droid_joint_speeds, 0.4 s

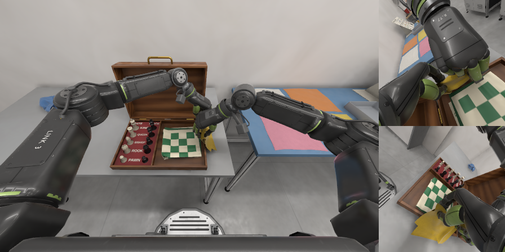R joints 75 43 -76 110 93 -62 -29, 424 -62 102, 8 0 -100, 0 100 0, 1, tips 16 42 122, 23 59 125, 7 58 125, -10 43 56, -22 41 51. L joints 89 13 -94 68 118 -59 -43, 513 -57 101, -7 1 -100, 0 100 1, 0, tips 17 -42 123, 23 -58 125, 7 -56 124, -10 -43 56, -22 -42 51. Torso joints 344. Base. Head 0 49. Camera 101 -1 530, 66 0 -75, 0 -100 0

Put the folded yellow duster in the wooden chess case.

[0.01, -0.19, -0.05, -0.05, -0.12, 0.03, 0.15, 1.00, 0.000, 0.000, 0.000, 0.000, 0.000, 0.000, 0.000, 0.000, 0.000, 0.000, 0.000, 0.000, 0.000, 0.000, 0.000, 0.02, 0.18, -0.05, 0.13, 0.05, 0.02, -0.07, 1.00, 0.000, 0.000, 0.000, 0.000, 0.000, 0.000, 0.000, 0.000, 0.000, 0.000, 0.000, 0.000, 0.000, 0.000, 0.000, -0.001, 0.000, 0.000, 0.000, 0.00, 0.00]
